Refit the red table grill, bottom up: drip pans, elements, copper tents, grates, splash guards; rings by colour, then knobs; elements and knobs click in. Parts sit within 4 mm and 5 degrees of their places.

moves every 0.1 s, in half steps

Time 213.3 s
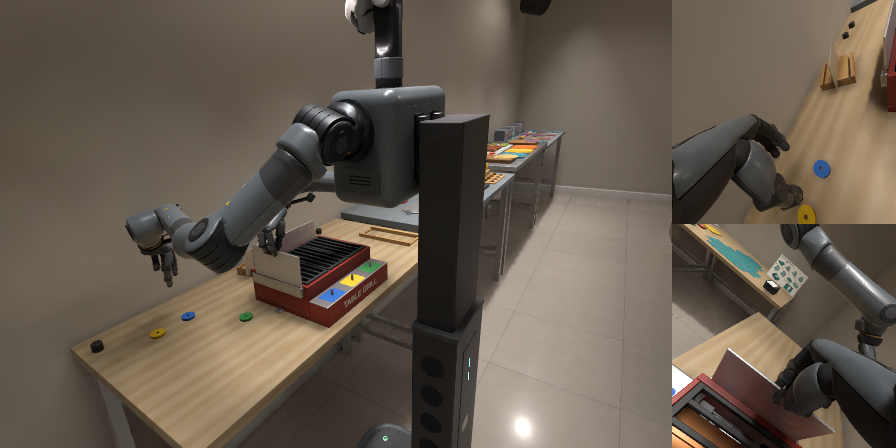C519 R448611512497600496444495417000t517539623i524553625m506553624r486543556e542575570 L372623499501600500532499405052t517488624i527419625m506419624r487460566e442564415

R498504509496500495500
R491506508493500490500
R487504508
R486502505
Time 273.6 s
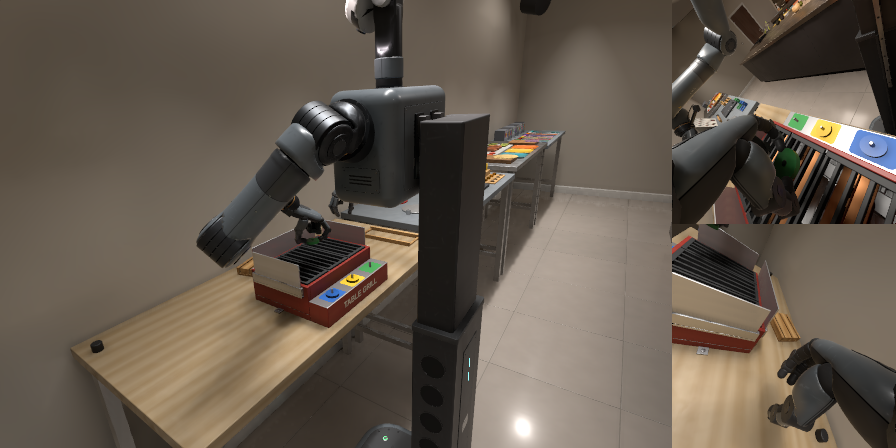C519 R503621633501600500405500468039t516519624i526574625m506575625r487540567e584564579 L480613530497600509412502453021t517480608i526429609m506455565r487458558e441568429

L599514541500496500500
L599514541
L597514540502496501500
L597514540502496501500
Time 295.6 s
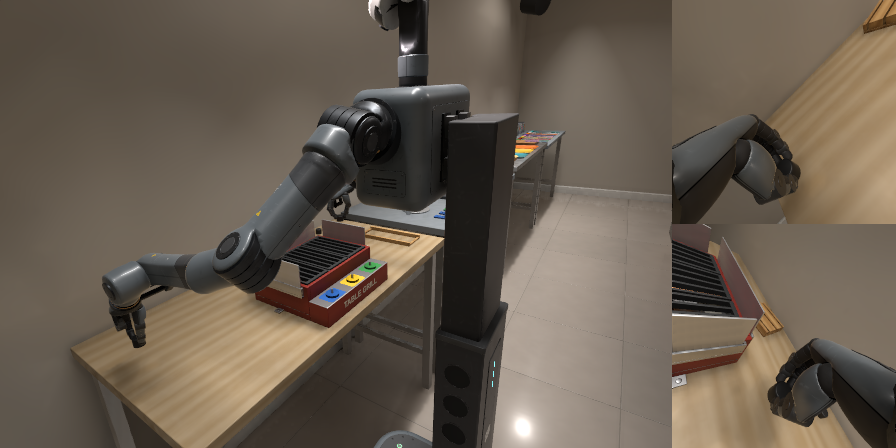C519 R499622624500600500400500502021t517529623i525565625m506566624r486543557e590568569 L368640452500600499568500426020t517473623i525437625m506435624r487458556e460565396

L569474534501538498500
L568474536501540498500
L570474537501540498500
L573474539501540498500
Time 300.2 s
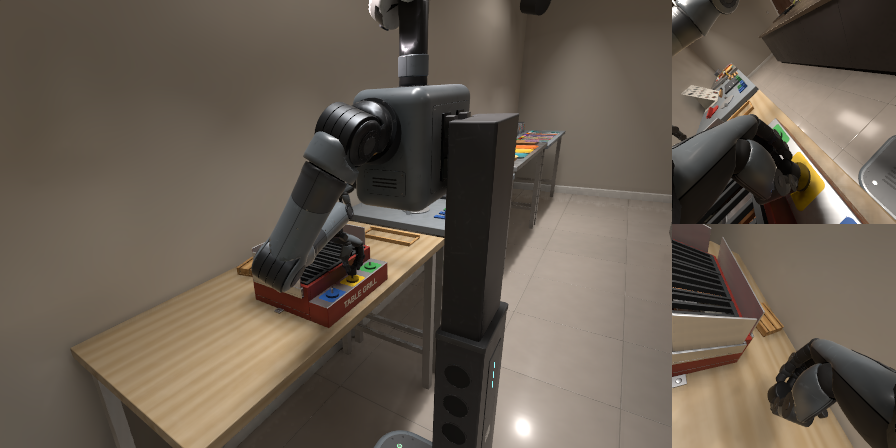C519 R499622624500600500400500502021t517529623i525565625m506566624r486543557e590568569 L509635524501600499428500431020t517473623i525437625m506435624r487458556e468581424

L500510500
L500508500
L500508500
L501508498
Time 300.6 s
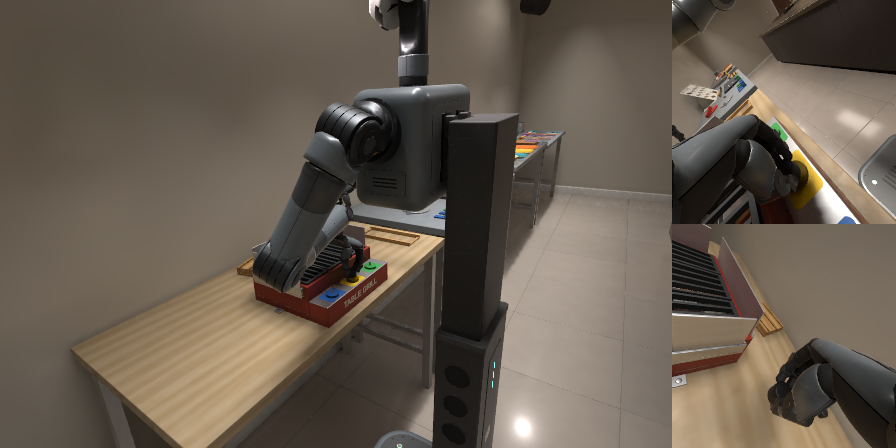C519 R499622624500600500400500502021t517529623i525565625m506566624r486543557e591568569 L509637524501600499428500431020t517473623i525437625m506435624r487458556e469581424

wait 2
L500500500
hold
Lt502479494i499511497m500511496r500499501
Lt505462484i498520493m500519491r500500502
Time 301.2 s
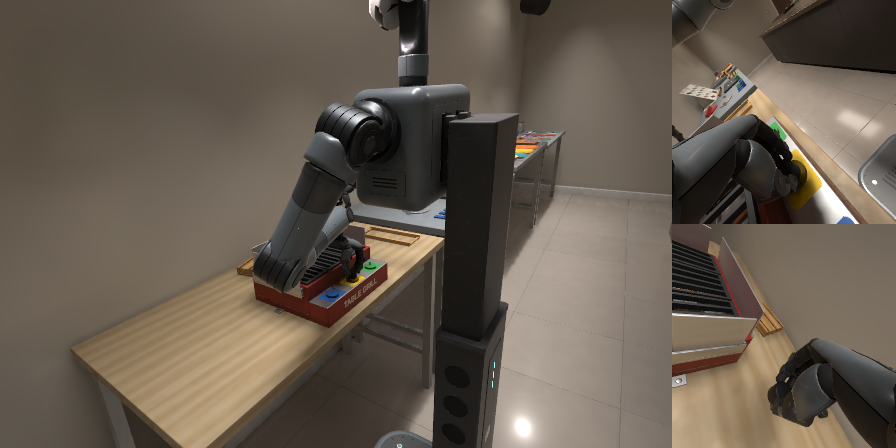C519 R499622625500600500400500502021t517529623i525565625m506566624r486543557e591568569 L509638524501600499428500431020t517473623i525437625m506436624r486458557e469581424

L500502500t509447468i498529486m500527484r500500501
Rt502515496i499490497 L500510500t509447467m500527484
L500518500t509447467i497530485m500528484
L500524500t509447466r500499499
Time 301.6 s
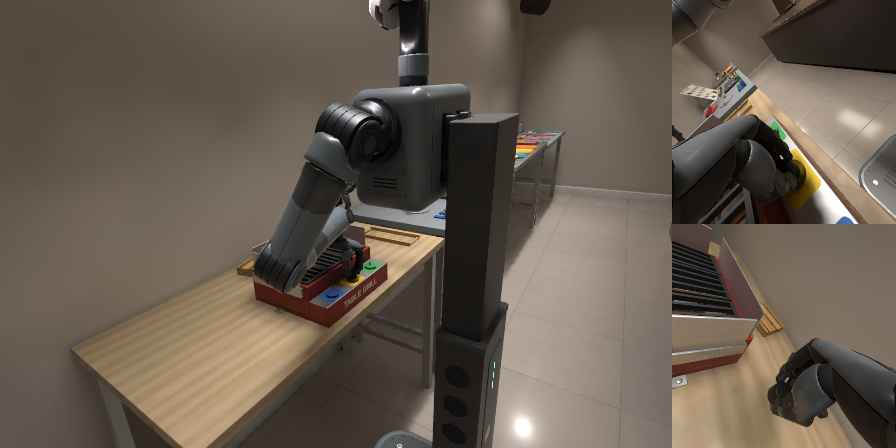C519 R499622624500600500400500502021t517528623i525565625m506566624r486543557e590568569 L509638523501600500428501431018t516472623i525438625m506436624r487458558e469581424

L500530500
hold
L499528502
hold
hold
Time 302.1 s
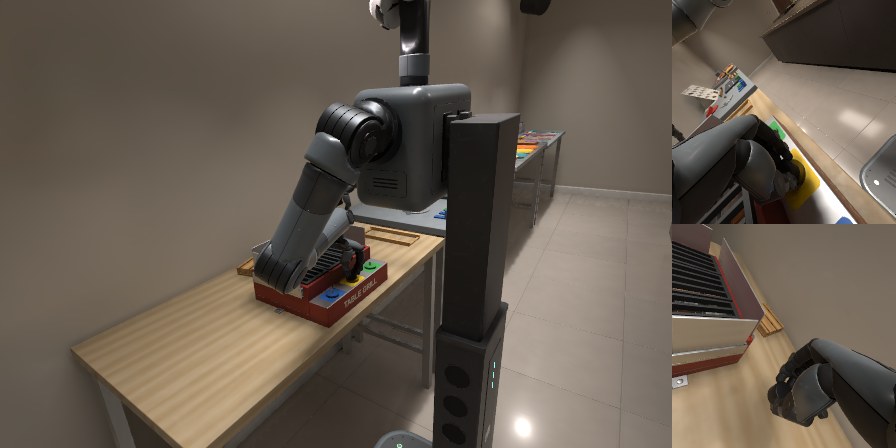C519 R499622624500600501400500502021t517528623i525565625m506566624r486543557e590568569 L509639523501600500428501431018t516472623i525439624m506436624r486457557e469582424

L499514502
L499500502
L499496502498500499500
L499494502
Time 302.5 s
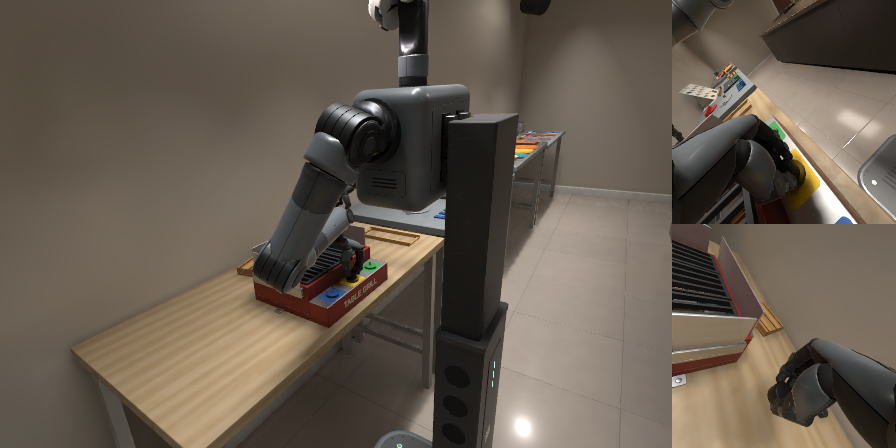C519 R499622625500600500400500503021t517528623i525565625m506566624r486543557e591569569 L509638523501600499428500431018t515472623i525439624m506436624r486457557e469582423

hold
hold
hold
hold
R501478496500498500500 L500498503t507456478i498523490m500522489
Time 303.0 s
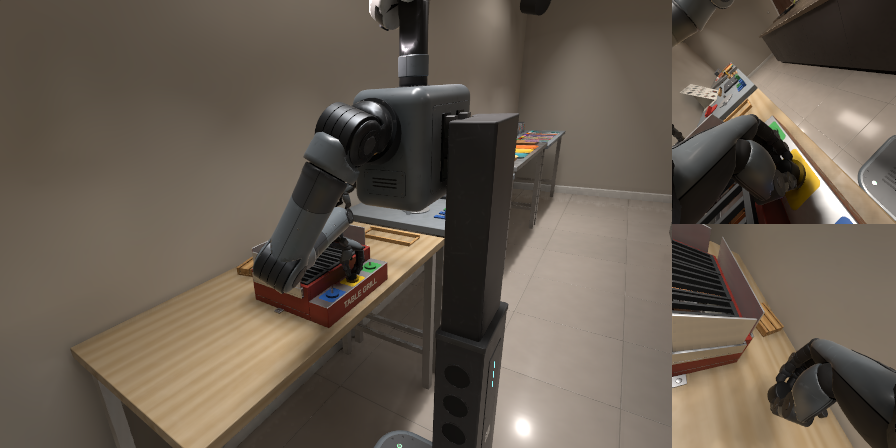C519 R499622625500600500400500503021t517528623i525565625m506566624r486543557e591568569 L509638523502600499428501431018t515472623i525439624m506436624r486457557e469581423

R502454491500496500500 Lt502484495i499508497m500508497
R506442479500492500500 L499500502t500501500i500499500m500499500
R513444465500486500500 L499496502
R519452444500476500500 L500478500m500499500
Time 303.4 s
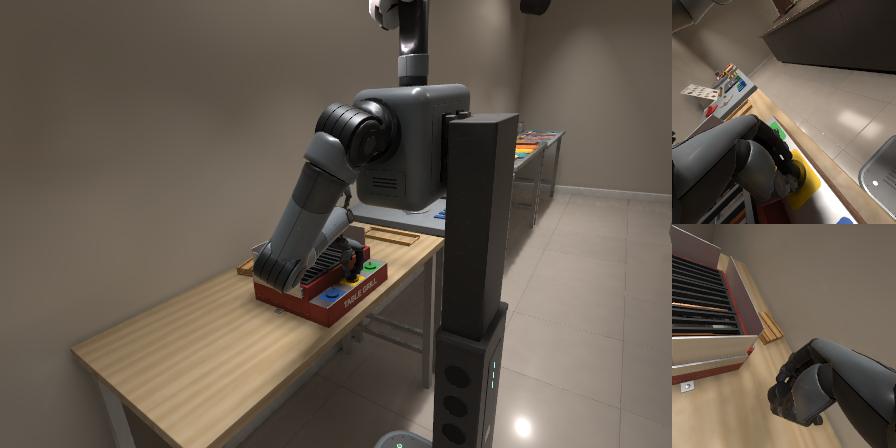C519 R501611620500600501400500496021t517528623i525565625m506566624r486543557e595566569 L509638524502600499428501431023t516475623i525437625m506434625r486457557e469581423

R521462431500470500500 L498456499t500500499i500499500m500499500
R525476419498466499500 L491432496500496500500t500504500i500495500m500495500e490494493
R528484411498464499500 L481416488500490500500t501508500i501489500m500490500r500502504
R529490407497462500500 L467416481500484500500t501512501i501485500m500485500r500501505
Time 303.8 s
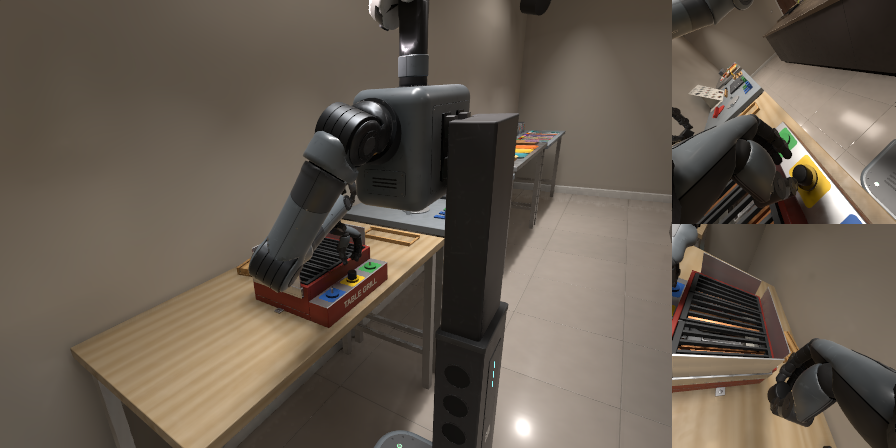C519 R506605604500600501404501472021t517528623i525565625m506566624r486543557e604563567 L507624523502600500431501428030t516478623i525432625m506430624r486457557e467580421

R529492407497460500500 L452426474499478502500t501514500i502483500m500483500r500501505
R530494410498460499500 L435440464497472500500t500516500i502483500m500482500r500501505
R530492410498462499500 L421454456500466500500t500517500i502483500m500482500r500501505
R529494407498462499500 L410470450500464500500t500518500i502483500m500482500r500501504
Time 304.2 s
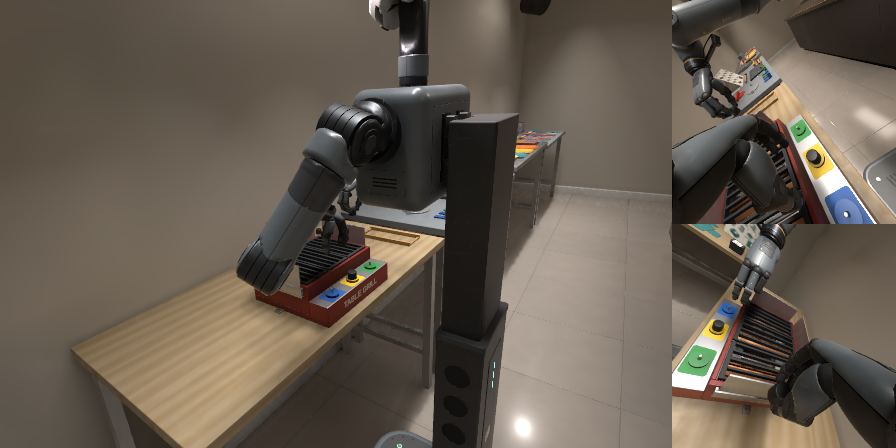C519 R512603584500600501416500446021t517528623i525565625m506566624r486543557e611562563 L493611516501600500447500415070t516496623i527410625m506408625r487459564e464575410

R529500407500462500500 L405482447500464500500t501517498i501486499m500485500
R528508409500462500500 L402490444500466500500i501490498
R528514411498462499500 L401496446499468502500i501494499e511468431
R527526420498464499500 L402500447499470502500
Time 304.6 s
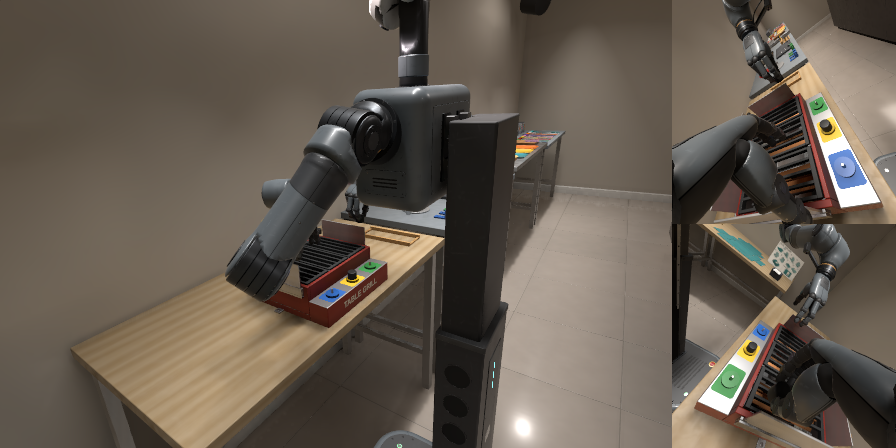C519 R518604564500600501434501425021t517528623i525565625m506566624r486543557e617560560 L472608504501600500470501405096t517512622i529395624m506393625r487460566e465568394

R524536428497470500500 L402500447500474500500t500501500
R520548440497474500500 L399500448500478500500
R515560449500478500500 L401500446499480502500
R511572461500484500500 L401500446499482502500
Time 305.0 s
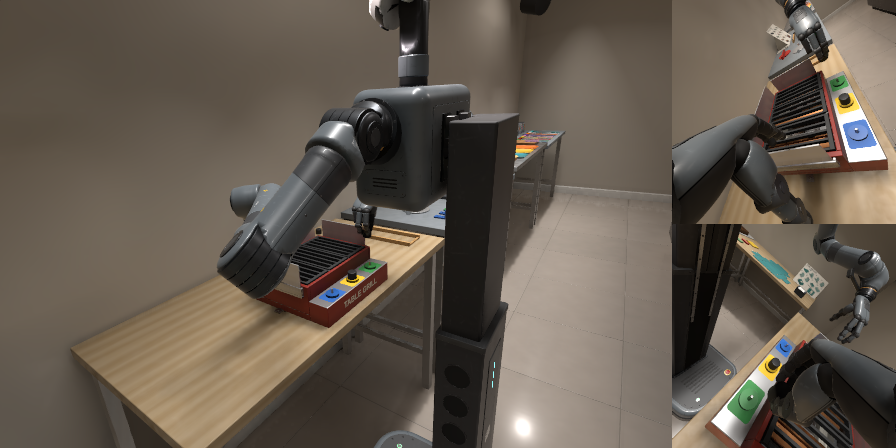C519 R523615551500600501451501413021t517528623i525565625m506566624r486543557e618561557 L451608493501600500487500401096t517513622i529395624m506393625r487460566e466560383

R509580472500488500500 L402502447500484500500
R506574485 L410512450500488500500
R503560492500498500500 L419522457500492500500
R501534498e493514490 L438538466
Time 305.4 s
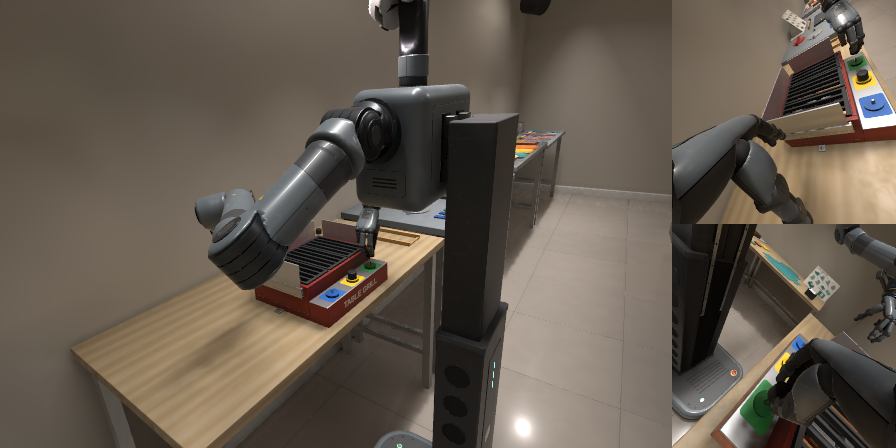C519 R524630547500600500456500410021t517528623i525565625m506566624r486543557e617564555 L432611482502600501496501400096t517513622i529395624m506393625r487460566e466553378

L454548475499498502500
L474554485
L488550493
L497532498500498500500
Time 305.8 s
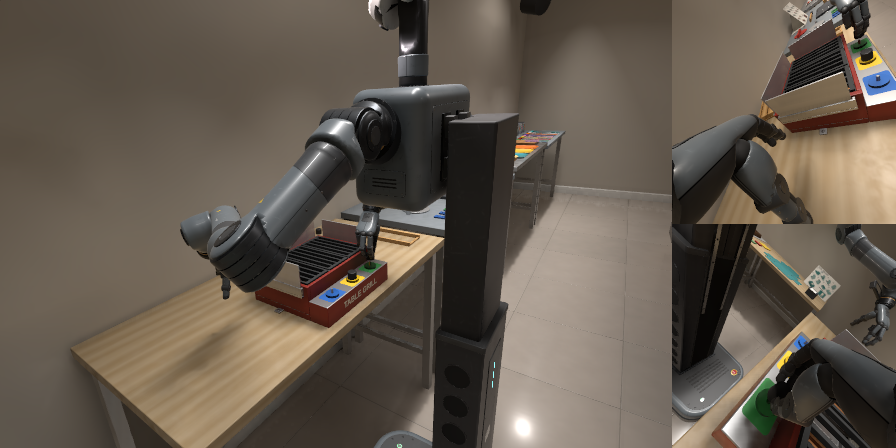C519 R524631547500600500456500410021t517528623i525565625m506566624r486543557e617565554 L425622479501600500497500400096t517513622i529395624m506393625r487460566e466556380

hold
hold
hold
hold
L500500500
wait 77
R497506500
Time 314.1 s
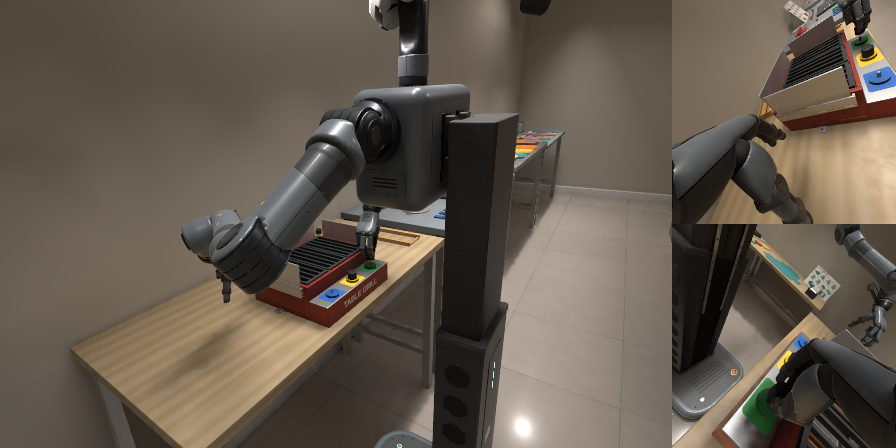C519 R524631547500600500456500410021t517528623i525565625m506566624r486543557e617565554 L425623479501600500498500400096t517513622i529395624m506393625r487460566e466557380

R496510502500498497500
R498510503
R499508502
R500510500
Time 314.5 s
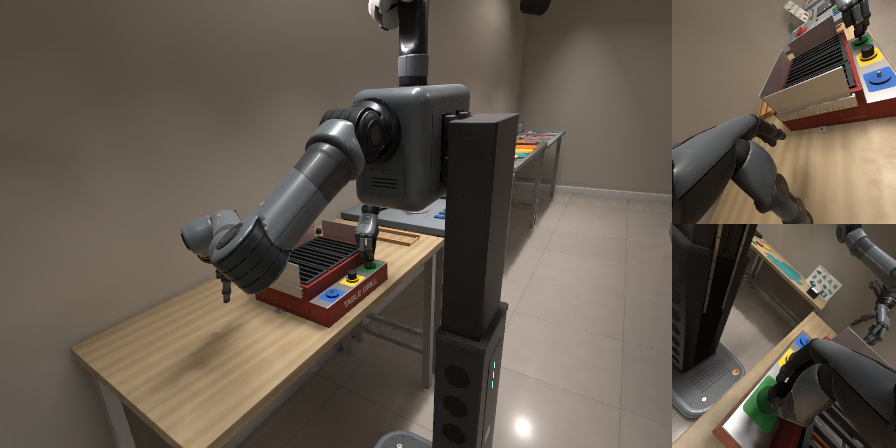C519 R524633547501600500457501410021t517528623i525565625m506566624r486543557e615566554 L425623479501600500498500400096t517513622i529395624m506393625r487460566e466557380

R501510498
R501510498
R500510500
R500508500
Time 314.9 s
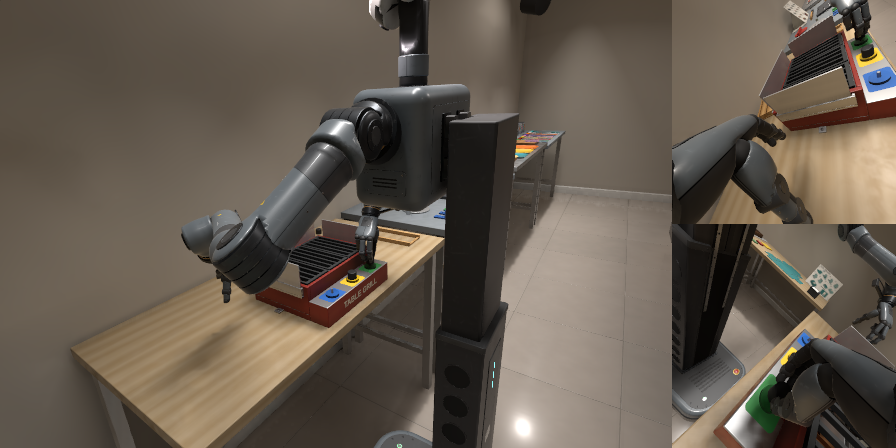C519 R524636547501600500457501410021t517528623i525565625m506566624r486543557e615567554 L425623479501600500498500400096t517513622i529395624m506393625r487460566e466557380

R500506500
R500504500
hold
hold
hold
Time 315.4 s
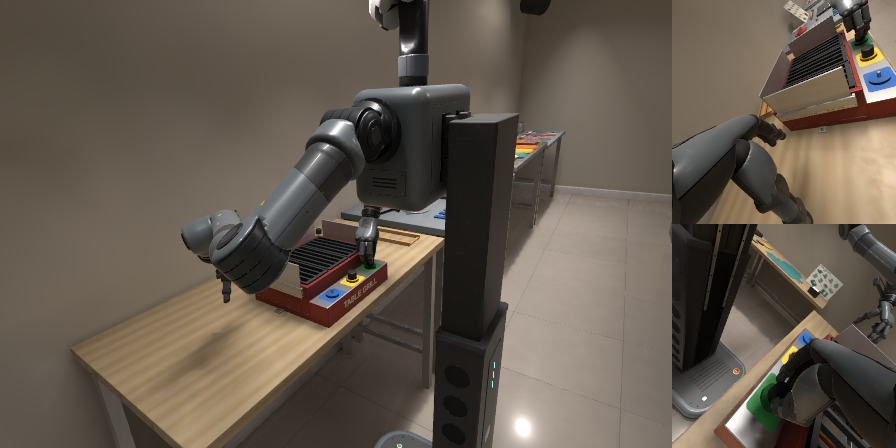C519 R524637547501600500457501410021t517528623i525565625m506566624r486543557e614567554 L425623479501600500498500400096t517513622i529395624m506393625r487460566e466557380

Rt502521494i499487496m500492498
R500502500t504537483i498478491m500483493r500499501
R500510500t508552468i497469485m500475487
R500518500t510552467m500474486
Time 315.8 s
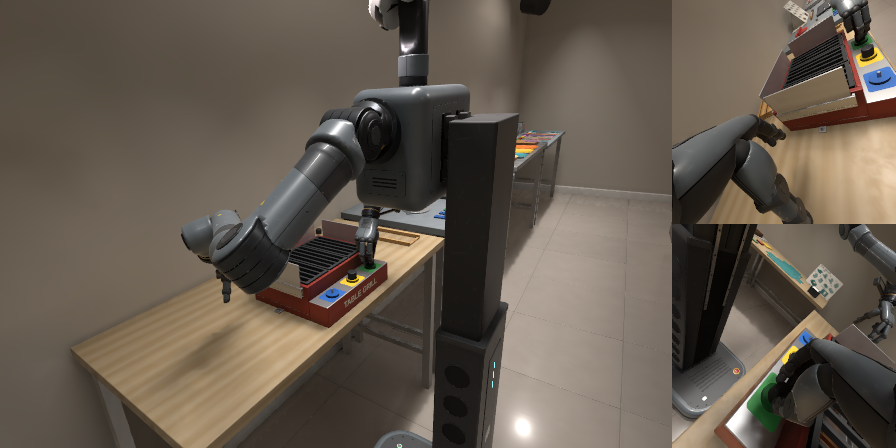C519 R524637547501600500457501410019t515530623i525564624m506566624r487542557e614567554 L425623479501600500498500400096t517513622i529395624m506393625r487460566e466557380

R500522500i497469485m500473486
R500528500t511552466i498471487m500473486r500501499
R500528500
hold
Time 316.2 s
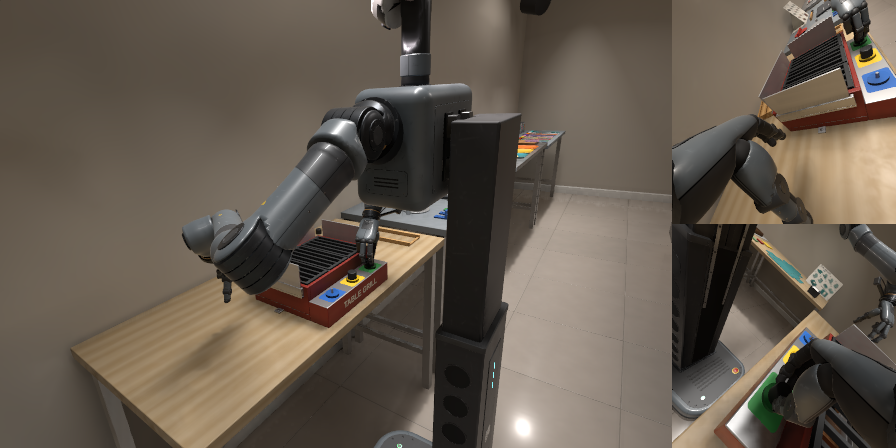C519 R524638547500600500456500410018t514529623i525563624m506565623r486543557e614567554 L425623478501600500498500400096t517513622i529395624m506393625r487460566e466557380

hold
hold
hold
R499512502
R499500502
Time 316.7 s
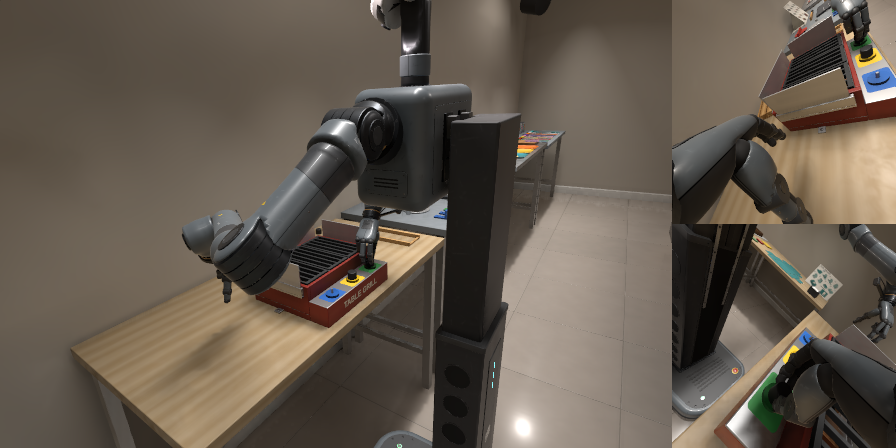C519 R524638547500600500456500410018t514530623i525563624m506565624r486543556e614567554 L425623478501600500498500400096t517513622i529395624m506393625r487460566e466557380

R499496502
R497494500
hold
R497494500
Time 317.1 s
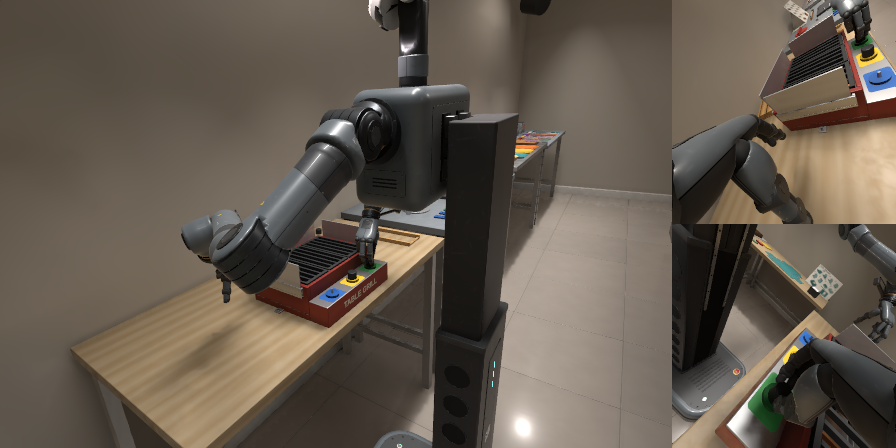C519 R524638547501600500456500410018t514530623i525563625m506566624r486543556e614567554 L425623479501600500498500400096t517513622i529395624m506393625r487460566e466557380

hold
hold
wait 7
R497496500t507535484i498481493m500482492
R497498500t501506498i500497499m500497499
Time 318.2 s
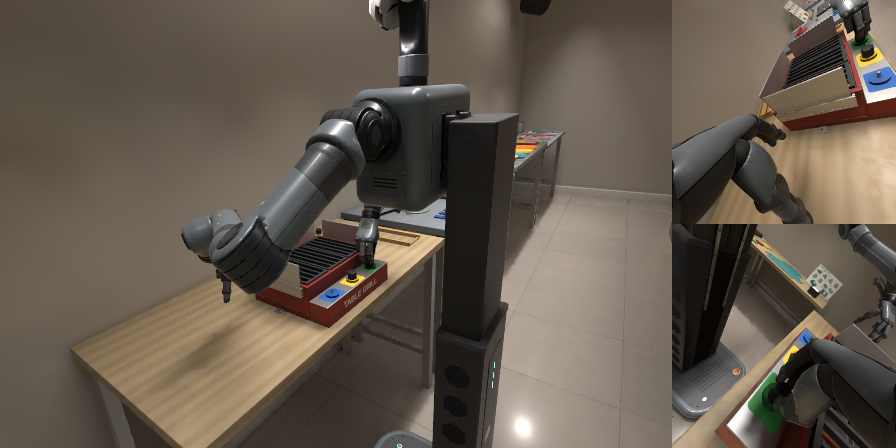C519 R524638547501600500456500410019t514530623i525564625m506566624r486543556e614567554 L425623479501600500498500400096t517513622i529395624m506393625r487460566e466557380

Rt500499500i500501500m500501500
R497496500
R499478502t500501500
R500454500500502500500t500501500i500501500m500501500
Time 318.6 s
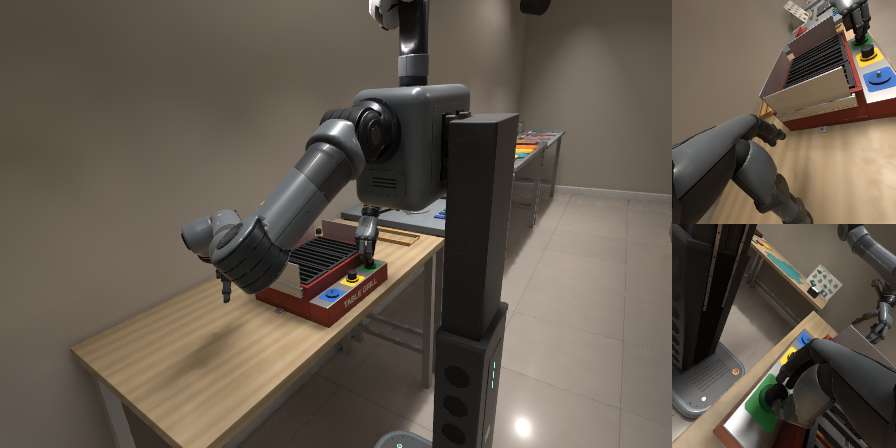C519 R524634547501600500456501410022t514528623i525565625m506567624r486543556e615566554 L425623479501600500498500400096t517513622i529395624m506393625r487460566e466557380

R500428503t500494500i501506500m500506500r500499502
R498408509500506500500t502489500i501510500m500511500r500499505e516478509
R498404519500512500500t502491500m500508500r500499505e514478508
R498412526498516499500t502495500m500503500r500499505e512482507
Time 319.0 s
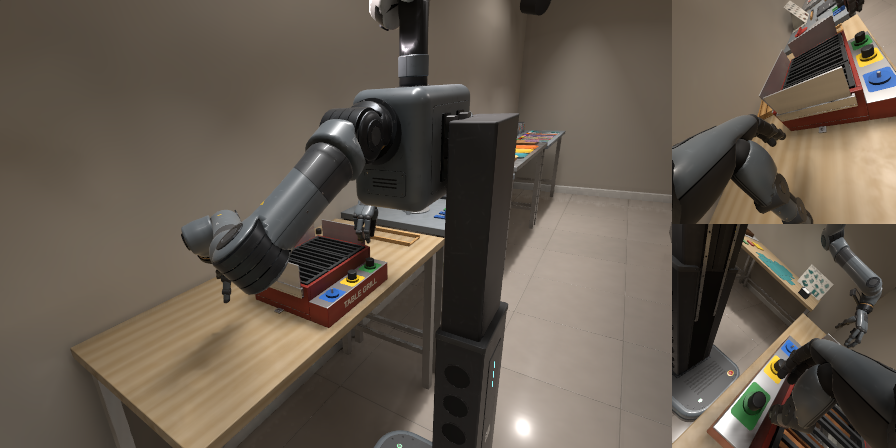C519 R523618549501600500452501412039t515519623i526574625m506576624r487542561e618562556 L425623479501600500498500400096t517513622i529395624m506393625r487460566e466557380

R494430535498520499500t502499500i500501500m500499500r500499505
R493446542498526499500r500499504
R493462550500530500500r500499503
R491474556500532500500
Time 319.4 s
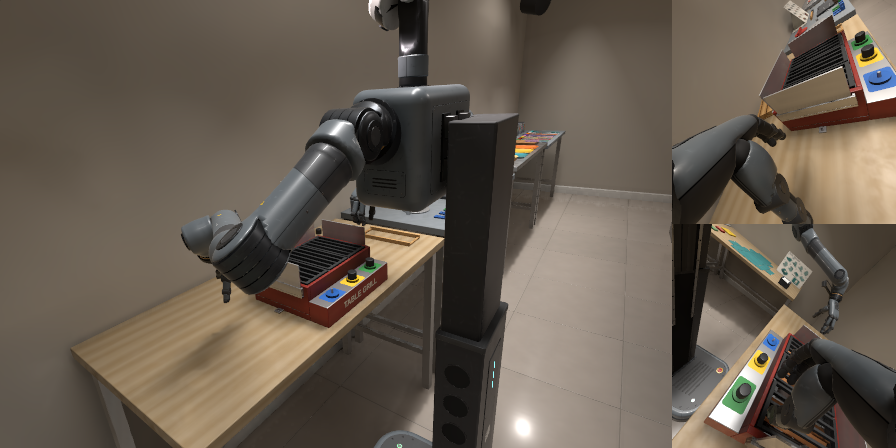C519 R522605559501600500435500424040t517518623i526575625m506575624r487540566e620559557 L425623479501600500498500400096t517513622i529395624m506393625r487460566e466557380

R490486560500536500500
R491496563500538500500
R491506566501538498500
R491512566501538498500
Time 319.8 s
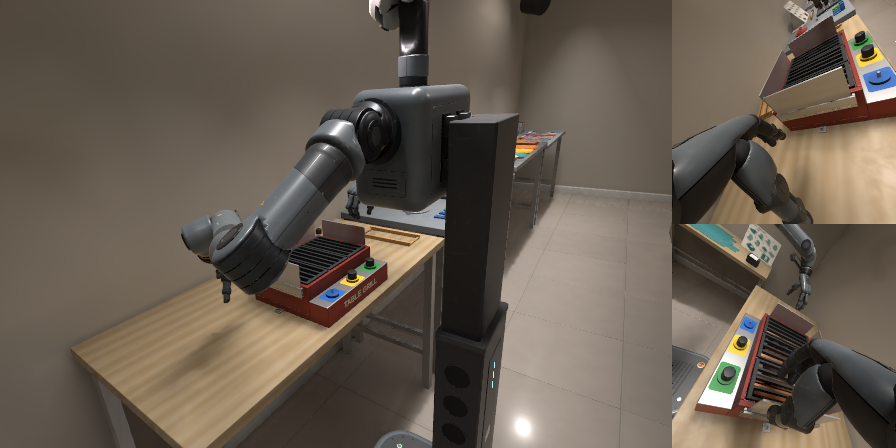C519 R520604573501600499416501445040t517518623i526575625m506575624r487540566e620560556 L425623479501600500498500400096t517513622i529395624m506393625r487460566e466557380

R489516564500540500500
R489518564502540501500
R489520564502538501500
R489522564502538501500
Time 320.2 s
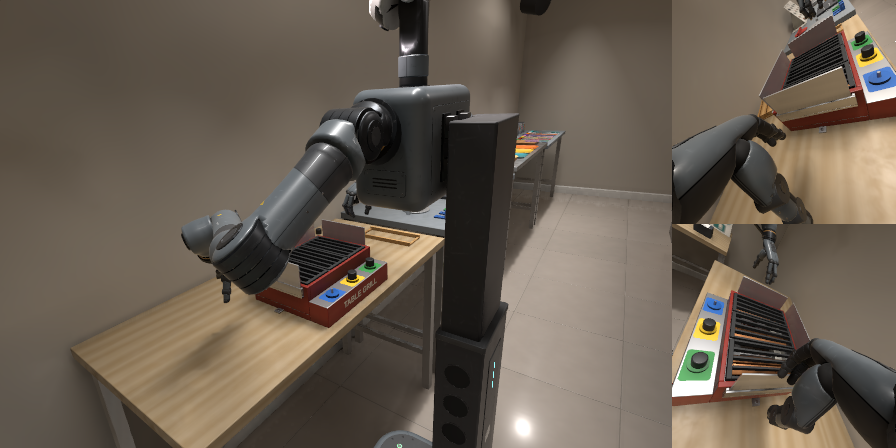C519 R517608587501600499404500472040t517518623i526575625m506575624r487540566e618563555 L425623479501600500498500400096t517513622i529395624m506393625r487460566e466557380

R491522563503538500500
R491520563503538500500
R489520564500538500500
R489522564500538500500
